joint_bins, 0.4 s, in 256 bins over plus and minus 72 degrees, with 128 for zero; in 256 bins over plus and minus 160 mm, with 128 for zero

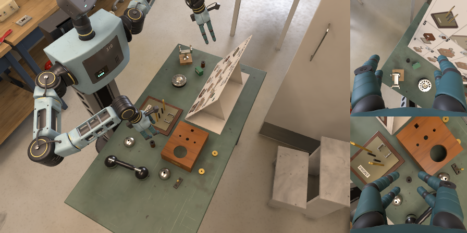R joints 78 48 -73 121 -96 82 -79, 433 -83 1015, 17 30 -94, 87 -50 0, 36, tips 19 -26 131, 19 26 131, -19 26 131, -19 -26 131. L joints 68 113 -48 129 -88 92 -26, 337 468 1109, 24 24 -94, 71 -71 0, 112, tips 19 66 131, 19 -66 131, -19 -66 131, -19 66 131. Torso joints 710. Base. Camera 877 -399 1953, -36 39 -85, 78 62 -5

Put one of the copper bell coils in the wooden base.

117 129 120 127 115 117 126 88 128 128 128 128 128 128 128 128 128 128 128 128 128 128 128 128 128 128 128 255 128 128 128 128 128 128 128 128 128 128 128 128 128 128 128 128
